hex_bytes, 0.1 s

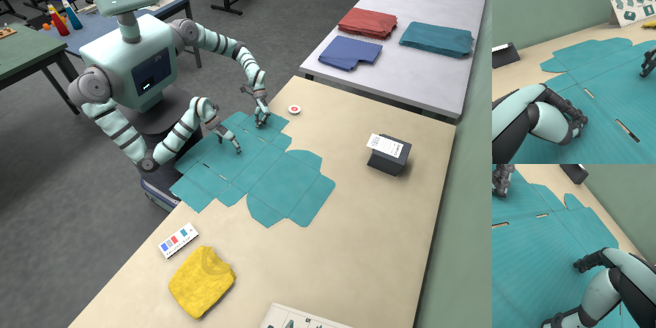R -101 787 702, 4 100 -2, 83 -4 -56, 81, tips 16 -10 102, 18 88 105, 4 90 105. L 22 786 825, -36 84 -40, -73 1 68, 0, tips 13 -39 100, 21 -42 106, 4 -32 99. Base. Camera 1579, -3 79 61, 100 4 0

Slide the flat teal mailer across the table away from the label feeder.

8008008008078027EE1C97EA8038028008008007FE7F480E7FF809801800800800FFF800800800800800800800800800800800800
